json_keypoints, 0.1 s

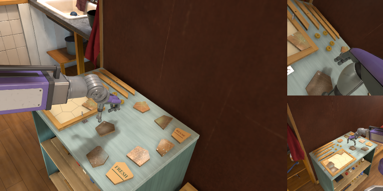R 621 128 80, -4 -2 -100, 87 49 -4, 84, tips 15 -2 122, 24 97 121, 6 97 123, -9 32 78, -18 32 70. Base. Camera 339 -550 719, 46 67 -58, 86 -50 10
{"arm": {"points": [626.1, 129.7, 199.9, 576.3, 101.9, 82.2, 666.5, 153.3, 77.8], "thumb": [14.8, -1.9, 121.9], "index": [23.8, 97.0, 120.9], "middle": [6.4, 97.1, 122.9], "ring": [-9.2, 31.5, 78.5], "little": [-18.5, 32.0, 70.5]}, "base": [0.0, 0.0, 0.000]}

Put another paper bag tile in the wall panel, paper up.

{"arm": {"points": [627.8, 65.6, 200.1, 588.1, 26.5, 81.8, 661.4, 100.2, 78.6], "thumb": [14.6, -1.8, 121.6], "middle": [6.4, 96.5, 122.8], "ring": [-9.3, 31.5, 78.0], "little": [-18.0, 32.2, 71.1]}}
